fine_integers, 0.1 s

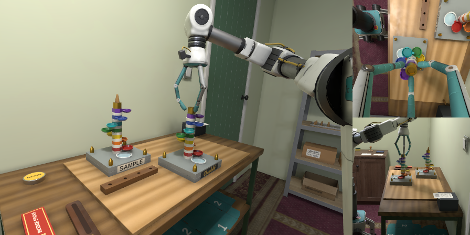R 465 -264 231, -1 0 -100, 85 -53 -1, 37, tips 0 -25 199, 21 13 199, -22 12 199. Base. Camera 152 290 310, 55 -81 -18, -82 -57 7
46542,-26410,23111,-27442,-15198,101,3726,0,-2536,19905,2136,1254,19904,-2168,1238,19923,0,0,0

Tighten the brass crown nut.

46536,-26422,23134,-27236,-15555,95,3725,0,-2542,19901,2141,1265,19898,-2135,1213,19915,6,-11,1
